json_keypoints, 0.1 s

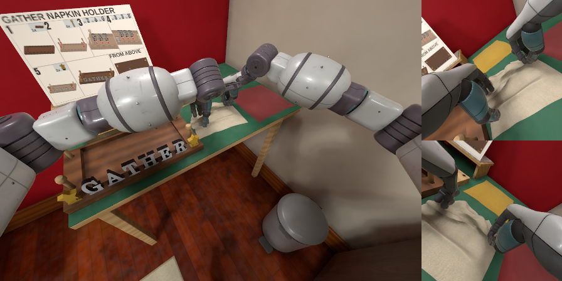R 841 -243 34, 0 0 -100, 91 42 0, 0, tips 23 59 149, 29 72 153, 6 54 151. L 749 -93 47, 2 0 -100, -98 -19 -2, 52, tips 21 -22 153, 30 -94 155, 6 -94 154. Base. Camera 257 -18 458, 65 -15 -75, -23 -97 0
{"right": {"points": [841.7, -243.8, 153.7, 832.1, -247.5, 33.7, 850.2, -239.1, 33.7], "thumb": [23.2, 59.1, 148.8], "index": [29.0, 72.0, 153.0], "middle": [6.1, 53.7, 151.1]}, "left": {"points": [747.4, -94.0, 167.0, 714.2, -100.3, 46.4, 784.8, -86.6, 47.7], "thumb": [21.1, -21.7, 153.2], "index": [29.9, -93.9, 154.7], "middle": [5.7, -94.1, 154.3]}, "base": [0.0, 0.0, 0.000]}

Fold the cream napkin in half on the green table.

{"right": {"points": [841.9, -243.5, 153.7, 832.3, -247.3, 33.7, 850.4, -238.9, 33.7], "thumb": [24.7, 73.1, 142.4], "index": [29.3, 59.1, 148.4], "middle": [6.6, 50.8, 149.3]}, "left": {"points": [756.7, -89.9, 171.0, 723.2, -96.2, 50.4, 794.1, -82.7, 51.7], "thumb": [21.3, -21.4, 153.2], "index": [29.9, -94.0, 154.6], "middle": [5.7, -94.3, 154.2]}, "base": [-0.1, 0.1, 0.000]}
